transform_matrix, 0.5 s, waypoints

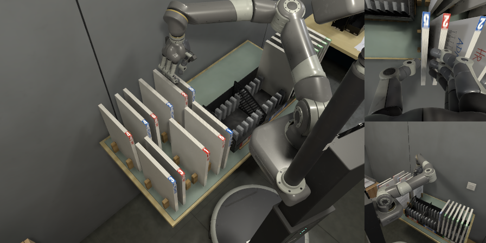R 571 269 340, -2 6 -100, -30 95 6, 21, tips 0 -24 176, 30 21 178, 0 21 178, -30 22 178. Base. Camera -269 612 1261, 53 -23 -82, -42 -91 -2
matrix: -0.954 -0.299 -0.024 0.571 -0.300 0.952 0.058 0.269 0.006 0.063 -0.998 0.340; gripper: 0.021; thumb: 0.000 -0.024 0.176; index: 0.030 0.021 0.178; middle: 0.000 0.021 0.178; ring: -0.030 0.022 0.178
base: 0.000 0.000 0.000

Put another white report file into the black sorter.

matrix: -0.954 -0.299 -0.013 0.571 -0.300 0.952 0.062 0.269 -0.006 0.063 -0.998 0.315; thumb: 0.000 -0.023 0.176
